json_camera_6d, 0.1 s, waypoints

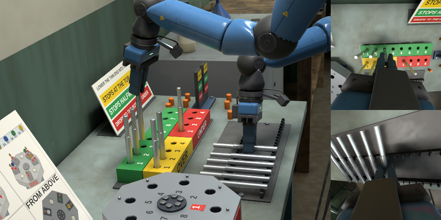R 221 100 1452, 0 99 13, 31 -13 94, 14. L -74 -56 1424, -15 86 49, 50 -36 79, 12. Base. Camera 681, -8 -92 -37
{"right": {"position": [0.221, 0.100, 1.452], "rotation": [-0.949, -0.047, 0.311, 0.315, -0.126, 0.941], "gripper": 0.014}, "left": {"position": [-0.074, -0.056, 1.424], "rotation": [-0.854, -0.365, 0.371, 0.497, -0.361, 0.789], "gripper": 0.012}, "base": [0.000, 0.000, 0.000]}

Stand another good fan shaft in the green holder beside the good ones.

{"right": {"position": [0.220, 0.072, 1.461], "rotation": [-0.950, -0.053, 0.308, 0.312, -0.124, 0.942], "gripper": 0.000}, "left": {"position": [-0.073, -0.057, 1.424], "rotation": [-0.851, -0.366, 0.377, 0.504, -0.363, 0.784], "gripper": 0.008}, "base": [0.000, 0.000, 0.000]}
